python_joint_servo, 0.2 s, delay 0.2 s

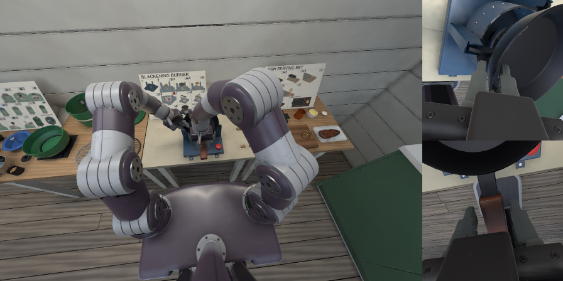R joints -33 14 26 105 0 35 32, 358 2 199, -1 0 -100, 1 -100 0, 49. L joints 2 24 34 85 47 41 -28, 493 92 178, 10 -48 -87, 17 -85 49, 20. Torso joints 728. Base. Camera 11 -6 808, 51 -5 -86, -10 -100 0
right.servo_j([-0.570, 0.244, 0.458, 1.825, 0.005, 0.617, 0.554])
right.gripper.move(0.049)
left.servo_j([0.026, 0.422, 0.597, 1.482, 0.827, 0.719, -0.483])
left.gripper.move(0.020)
torso.move(0.728)
base.move(0.000, 0.000, 0.000)

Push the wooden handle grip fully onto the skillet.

right.servo_j([-0.365, 0.138, 0.428, 1.887, 0.004, 0.693, 0.351])
left.servo_j([0.185, 0.301, 0.538, 1.548, 0.699, 0.873, -0.475])
